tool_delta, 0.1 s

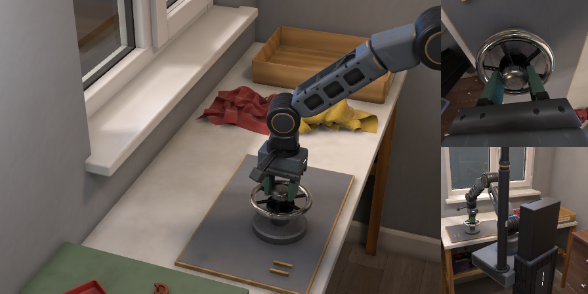R 127 901 1268, 0 100 0, -91 0 41, 43. Base. Camera 1018, 0 53 85, 100 1 0

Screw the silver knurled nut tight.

R500500500499499557489 B500500500
